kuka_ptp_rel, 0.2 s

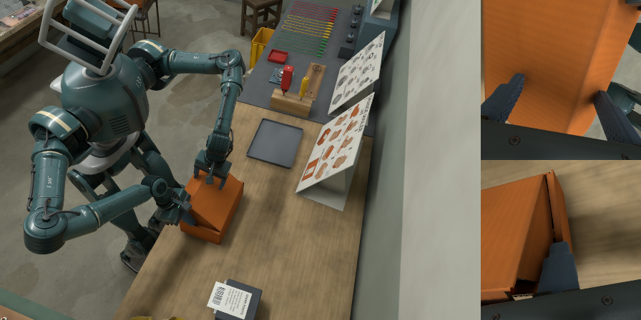R joints 98 49 -116 127 -126 58 -100, 436 -143 96, 44 17 -88, 19 -98 -10, 0. L joints 106 11 -110 87 117 -77 -14, 422 -5 157, -18 -2 -98, -98 -13 18, 84. Torso joints 384. Base. Camera 804 -584 1100, -27 58 -77, 88 47 5

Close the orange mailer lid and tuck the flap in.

R: PTP_REL {A1 -0.05, A2 -0.02, A3 -0.02, A4 -0.09, A5 -0.01, A6 -0.06, A7 -0.03}
R: GRIP(0.5)
L: PTP_REL {A1 2.57, A2 -0.56, A3 -2.92, A4 4.62, A5 -4.01, A6 4.95, A7 4.62}
L: GRIP(78.9)
